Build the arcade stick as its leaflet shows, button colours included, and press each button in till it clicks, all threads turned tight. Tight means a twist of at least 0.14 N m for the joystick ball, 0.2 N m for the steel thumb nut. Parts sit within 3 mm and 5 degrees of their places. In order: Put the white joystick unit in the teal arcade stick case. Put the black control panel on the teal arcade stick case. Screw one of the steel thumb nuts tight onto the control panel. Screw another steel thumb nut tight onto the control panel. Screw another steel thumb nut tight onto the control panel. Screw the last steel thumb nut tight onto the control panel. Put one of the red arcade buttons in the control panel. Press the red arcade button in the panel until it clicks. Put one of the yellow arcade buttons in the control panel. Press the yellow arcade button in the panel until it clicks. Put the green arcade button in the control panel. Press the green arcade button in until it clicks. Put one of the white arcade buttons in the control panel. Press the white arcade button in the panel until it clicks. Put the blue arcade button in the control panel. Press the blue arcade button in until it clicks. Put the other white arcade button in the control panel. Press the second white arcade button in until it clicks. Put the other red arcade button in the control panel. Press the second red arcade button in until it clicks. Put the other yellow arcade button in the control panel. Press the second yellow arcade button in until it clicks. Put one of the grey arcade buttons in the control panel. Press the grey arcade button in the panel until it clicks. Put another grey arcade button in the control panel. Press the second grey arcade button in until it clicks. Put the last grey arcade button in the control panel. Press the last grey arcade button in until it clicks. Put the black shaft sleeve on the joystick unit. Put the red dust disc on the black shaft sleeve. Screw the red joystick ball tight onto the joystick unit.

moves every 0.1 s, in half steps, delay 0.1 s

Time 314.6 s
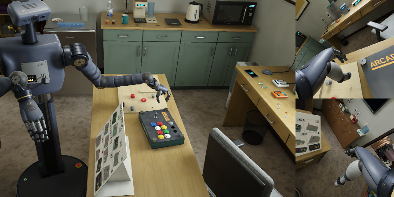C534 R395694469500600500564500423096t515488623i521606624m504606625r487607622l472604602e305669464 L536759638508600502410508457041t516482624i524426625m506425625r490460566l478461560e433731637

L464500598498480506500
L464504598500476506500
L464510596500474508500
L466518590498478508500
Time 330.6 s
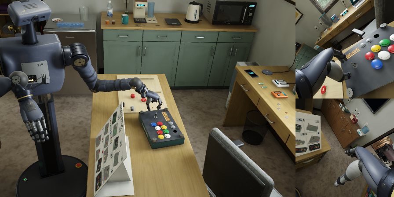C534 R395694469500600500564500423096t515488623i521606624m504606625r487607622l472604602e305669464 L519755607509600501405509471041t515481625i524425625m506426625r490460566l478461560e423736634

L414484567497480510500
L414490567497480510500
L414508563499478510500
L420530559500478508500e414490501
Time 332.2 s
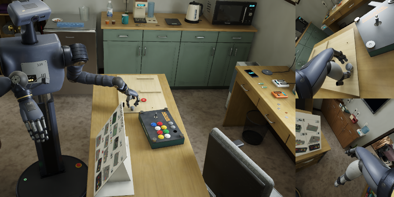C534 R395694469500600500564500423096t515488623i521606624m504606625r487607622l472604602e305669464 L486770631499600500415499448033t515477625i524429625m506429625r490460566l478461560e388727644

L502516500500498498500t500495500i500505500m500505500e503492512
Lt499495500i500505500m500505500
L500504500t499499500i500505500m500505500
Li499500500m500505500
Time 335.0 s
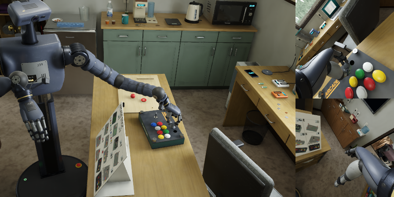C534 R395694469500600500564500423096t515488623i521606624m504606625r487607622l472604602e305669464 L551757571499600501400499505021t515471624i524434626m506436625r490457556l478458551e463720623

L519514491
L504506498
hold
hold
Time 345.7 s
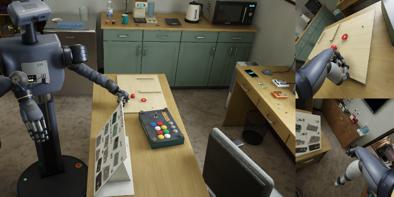C534 R395694469500600500564500423096t515488623i521606624m504606625r487607622l472604602e305669464 L471777640500600500435500424003t518467606i518442608m506457572r490460563l479461558e383711657

L533442478500506500500i501505498m500500497
L554440463500514502500m500500497r500500497
L573452450500524502500m500500497r500499498l500499498e589502521
L582464445500528500500e590518505
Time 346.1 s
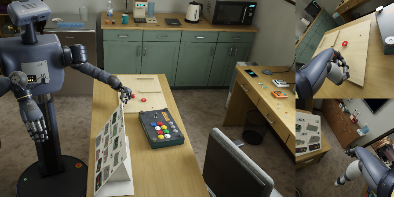C534 R395694469500600500564500423096t515488623i521606624m504606625r487607622l472604602e305669464 L477766636500600500431500428002t518467606i519442608m506456569r490460560l479461555e390711660

L586474443500528500500e578550475
L586478443500526500500m500499498r500499499l500499499e576556463
L586480441500526500500
L586480441500526498500
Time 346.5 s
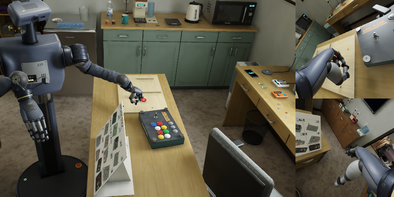C534 R395694469500600500564500423096t515488623i521606624m504606625r487607622l472604602e305669464 L495760624499600500418499443003t518467606i518442609m506456566r490459559l479460553e408718657

L588482441500528498500
L586482443500528500500i501505497r499499499
L579484447500528500500e585486487
L571488452498526498500e571482486
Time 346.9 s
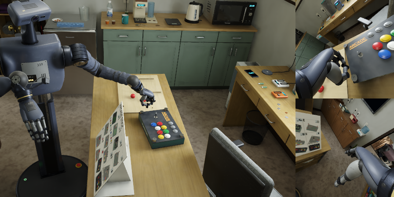C534 R395694469500600500564500423096t515488623i521606624m504606625r487607622l472604602e305669464 L513756611499600500408500461003t518467606i518442608m506455565r490458558l478459553e429719653

L554498463498516498500
L538504474
L519504487
Lt500499500i501504498
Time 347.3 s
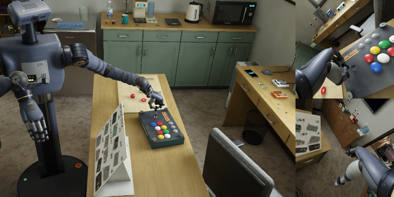C534 R395694469500600500564500423096t515488623i521606624m504606625r487607622l472604602e305669464 L526755603500600500404500472003t518467606i519442608m506455565r490458558l478459553e441717650

Lm500500501r500500501l501500501
Lt499500500m500501502r500501502
hold
Lm500500502l500501501
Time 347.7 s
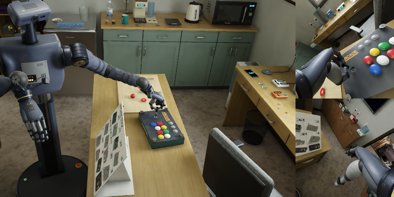C534 R395694469500600500564500423096t515488623i521606624m504606625r487607622l472604602e305669464 L526755603500600500404500472003t518467607i519442608m506456566r490458559l479459553e442717649

L498500500500500498500
L498502498502500494500
L496502498502500492500
L496502500502500492500
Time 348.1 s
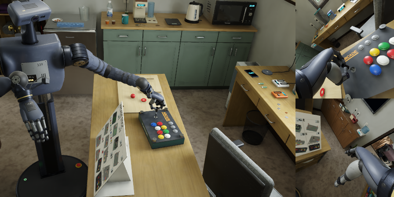C534 R395694469500600500564500423096t515488623i521606624m504606625r487607622l472604602e305669464 L526755602502600500404502472003t517467607i519442608m506456568r490459560l478460554e441717649

L498504500502500494500
L500506500
L500508500
L500508500
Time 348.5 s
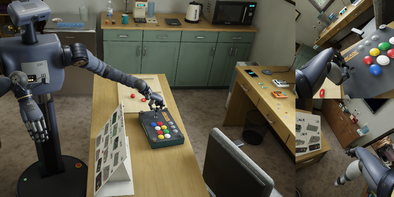C534 R395694469500600500564500423096t515488623i521606624m504606625r487607622l472604602e305669464 L526756602506600502404506472003t517467607i519442608m506456568r490459560l478460554e439718649

L500510500
L498512500t501499499r500500501
L498512500
hold
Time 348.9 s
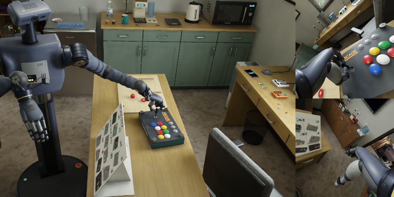C534 R395694469500600500564500423096t515488623i521606624m504606625r487607622l472604602e305669464 L526758602506600502404506472003t517467607i519442608m506456568r490459560l478460554e439719649

hold
Lt500498499m500500499r500500499
Li500504497
L500506500r500499499
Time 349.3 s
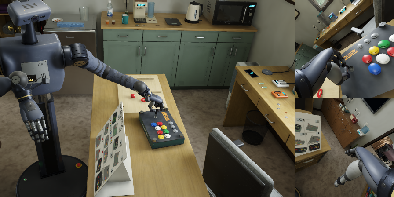C534 R395694469500600500564500423096t515488623i521606624m504606625r487607622l472604602e305669464 L526759602506600502404506472003t518467606i519442608m506456568r490459560l478460554e439719649

L500518500l501499499
L500528500
L500532500t499499499i501503498
L500528500m500500501l500500501e496504500
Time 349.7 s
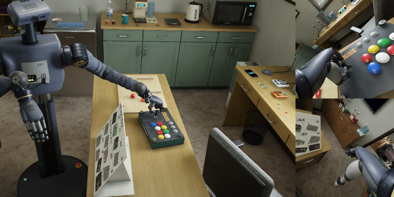C534 R395694469500600500564500423096t515488623i521606624m504606625r487607622l472604602e305669464 L526763602506600502404506472003t519467606i518442608m506456567r490458559l479459554e438720648

L500520500r500501501
L500512500
hold
hold
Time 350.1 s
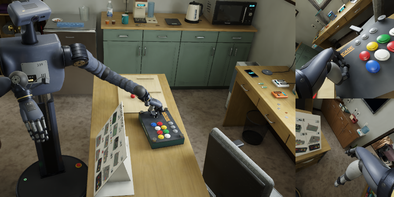C534 R395694469500600500564500423096t515488623i521606624m504606625r487607622l472604602e305669464 L526767602506600502404506472003t518467606i519442608m506456568r490459560l478459555e437721648

hold
L500498500i500502499
Lt501500500i500501500
L500496502t500502500i500498500
L500496502t500504501i500497500
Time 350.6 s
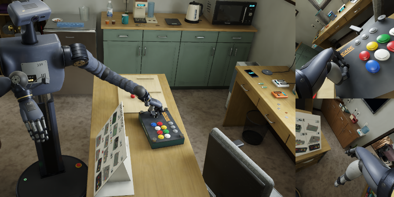C534 R395694469500600500564500423096t515488623i521606624m504606625r487607622l472604602e305669464 L526767602506600502404506472003t518467606i519442608m506456568r490459560l478459555e437721648

L500496500t500505501i500496500
L498496502t499508500i499491500m500500502r500500501l500501501
L493494520t497514500i498484499m500501504r500501503l501501503
L485494543500498500500t497510500i498485499m500501505l501502503
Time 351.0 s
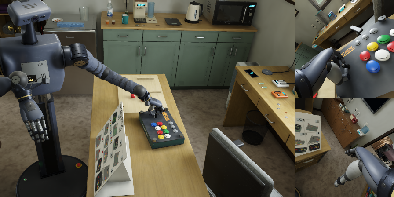C534 R395694469500600500564500423096t515488623i521606624m504606625r487607622l472604602e305669464 L526766602506600502404507472011t518473607i518437608m506456568r490459560l478460555e437721648

L476496567498486502500t498507500r500501503l501501503
L469498582498474502500t500503500m500500503r500500502e454494523
L466504592498468504500r500500502e451494523
L466506598498470504500r500500502l500500501e449494519
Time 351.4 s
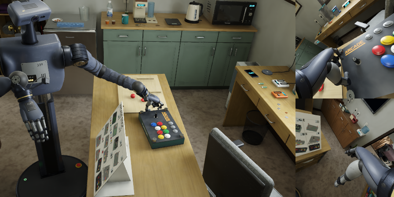C534 R395694469500600500564500423096t515488623i521606624m504606625r487607622l472604602e305669464 L521766615505600501407505463029t515483607i516422607m506457573r490460564l479461558e429719653

L466508600500472504500e447492517
L466508602500474502500e449490517
L464510602500472502500e453490515
L464510600498470504500
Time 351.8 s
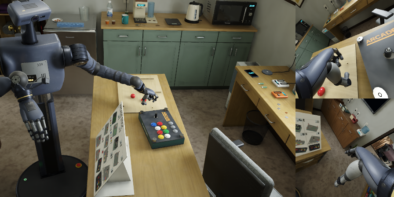C534 R395694469500600500564500423096t515488623i521606624m504606625r487607622l472604602e305669464 L514767636503600501417503444030t516484607i516422607m506457574r490460566l479461559e418718657

L468510592498472504500
L471514582500474502500
L478518563502484502500
L485520541
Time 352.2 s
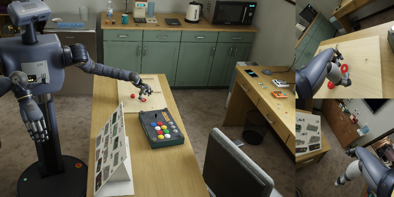C534 R395694469500600500564500423096t515488623i521606624m504606625r487607622l472604602e305669464 L507770656500600500430500429030t516484607i516422607m506457574r490460566l479461559e410717658

L493512520
L498504506500500500500
hold
hold
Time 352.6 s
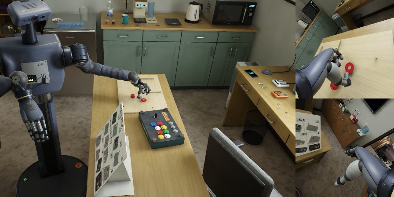C534 R395694469500600500564500423096t515488623i521606624m504606625r487607622l472604602e305669464 L505772662500600500432500427030t516484607i516422607m506457574r490460566l479461559e408716658

L500516498
L500532498e502508494
L500536498e502508492
L502528498e502508492
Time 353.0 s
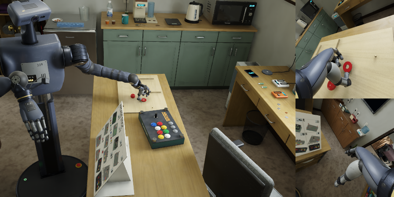C534 R395694469500600500564500423096t515488623i521606624m504606625r487607622l472604602e305669464 L505777662500600500432500427030t516484607i516422607m506457574r490460566l479461559e409718658

L500516498
hold
hold
Lt500497499i500504500
Lt501495499i500505500
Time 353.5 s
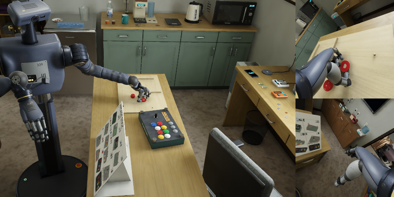C534 R395694469500600500564500423096t515488623i521606624m504606625r487607622l472604602e305669464 L505780661500600500432500427030t516484607i516422607m506457574r490460566l479461559e409719656

hold
Lt501496500i501505500
Lt500497500i500505500
Li500505500
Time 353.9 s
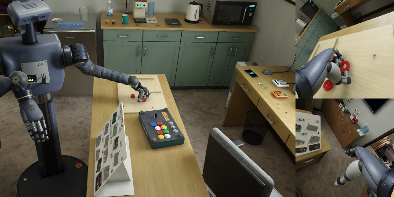C534 R395694469500600500564500423096t515488623i521606624m504606625r487607622l472604602e305669464 L505780661500600500432500427023t517480606i517427607m506457574r490460566l479461559e409719656

Lt500502500i499500500
Lt500500499i501502499m500500499r500500499
Lt500498499i501503498m500500497r500500497l501500497
Lt500496499i501504499
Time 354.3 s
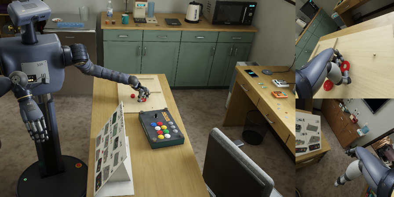C534 R395694469500600500564500423096t515488623i521606624m504606625r487607622l472604602e305669464 L505779661500600500432500427022t517480606i517430607m506457574r490460566l479461559e409719656

Lm500500497r500500497
Li500504500m500500497r500500497l501500497
Lm500500497
Lm500500497r500500497
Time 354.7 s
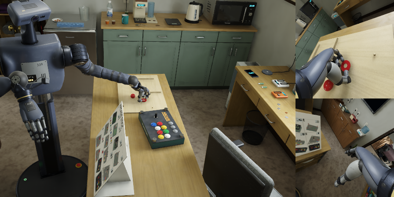C534 R395694469500600500564500423096t515488623i521606624m504606625r487607622l472604602e305669464 L505779661500600500432500427019t517478606i517430607m506457570r490460562l479461556e409719656

Lm500500497l500499498
L502490496
L505466488i501505498m500500497r500499498
L512444469500504498500
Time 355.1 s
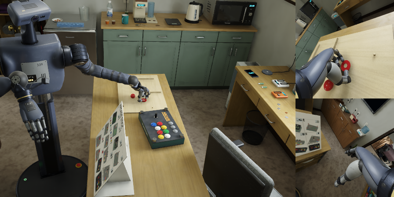C534 R395694469500600500564500423096t515488623i521606624m504606625r487607622l472604602e305669464 L505779661500600500432500427019t517477606i517430608m506456567r490460559l479460553e409718657

L522438441500514498500m500499498l500499499
L529448418500524500500e536488508
L534462402500528502500t499498499r499498499e546490505
L536472396500530502500e552498497
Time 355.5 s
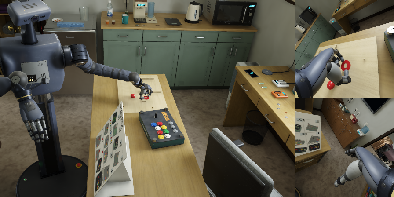C534 R395694469500600500564500423096t515488623i521606624m504606625r487607622l472604602e305669464 L509767650501600500425501434020t517477606i517430608m506456564r491460558l479459552e413716658

L536476396500530500500e557502491
L536478396498528500500e561502488
L537478394498528500500e565500482
L536482396498530500500e563498480
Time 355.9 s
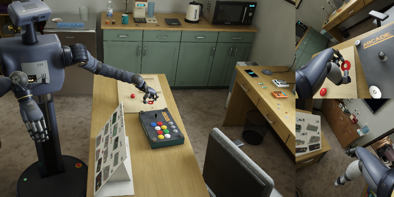C534 R395694469500600500564500423096t515488623i521606624m504606625r487607622l472604602e305669464 L517762628500600500413500451020t517477607i517430608m506456564r490458557l479459552e425716657

L534486404500532500500
L529492422500526500500
L522500441
L512504463498504500500
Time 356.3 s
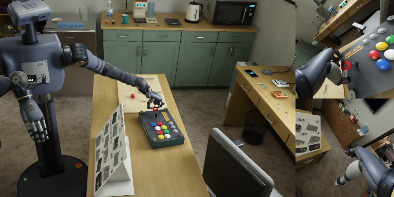C534 R395694469500600500564500423096t515488623i521606624m504606625r487607622l472604602e305669464 L524759607500600500404500470020t517477607i517430608m506456564r490458557l479459552e438716652

L505502484
hold
hold
hold
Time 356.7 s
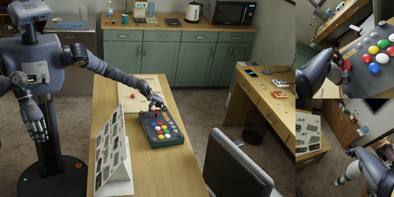C534 R395694469500600500564500423096t515488623i521606624m504606625r487607622l472604602e305669464 L526759602500600500404500472020t517477607i517430608m506456564r490458557l479459552e441717650

hold
hold
hold
L500504502498500506500
L500506502493500514500
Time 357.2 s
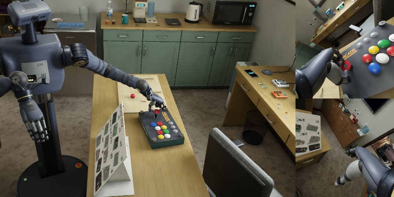C534 R395694469500600500564500423096t515488623i521606624m504606625r487607622l472604602e305669464 L526759602500600499404500472020t517477607i517430608m506456564r490458557l479459552e441717650

L502506502491500515500
L502506502493500518500
L504510502491500523500
L504514500490500529500e535486490
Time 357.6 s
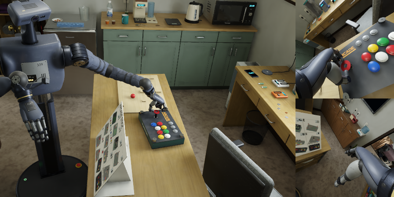C534 R395694469500600500564500423096t515488623i521606624m504606625r487607622l472604602e305669464 L525761603487599494405486473020t517477607i517430608m506456564r490458557l479459552e443716649

L502514500495500522500
L500512500
L498508500
L496502500
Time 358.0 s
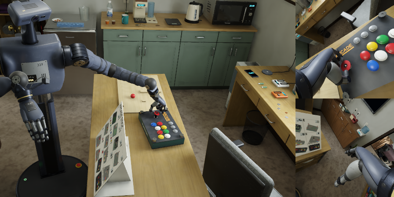C534 R395694469500600500564500423096t515488623i521606624m504606625r487607622l472604602e305669464 L526764603475596490407473473020t517477607i517430608m506456564r490458557l479459552e448714647

L494500500
L494502500500500498500
L496502500503500488500
L496502498507500476500
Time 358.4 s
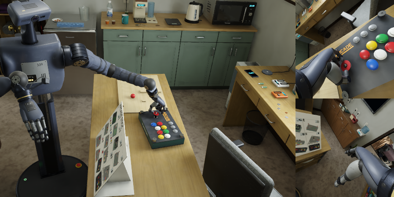C534 R395694469500600500564500423096t515488623i521606624m504606625r487607622l472604602e305669464 L525764603476597491407475473020t517477607i517430608m506456564r490458557l479459552e447715647

L496500498508500470500
L496502500508500472500
L498506500507500476500
L500512500505500480500
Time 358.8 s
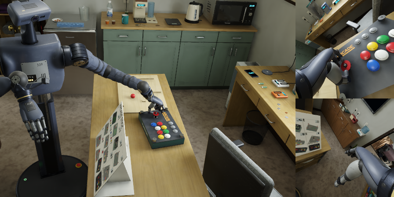C534 R395694469500600500564500423096t515488623i521606624m504606625r487607622l472604602e305669464 L525765603496600496404495472020t517477607i517430608m506456564r490458557l479459552e441718649

L502516500503500488500
L500518500
L500518500
L500516500e502500500
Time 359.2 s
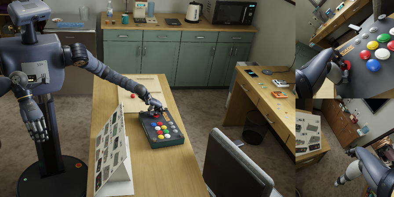C534 R395694469500600500564500423096t515488623i521606624m504606625r487607622l472604602e305669464 L525768603503600498404502472020t517477607i517430608m506456564r490458557l479459552e437720649

hold
L500502500
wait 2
Lt499499499i500503499
Lt500499500i500501500
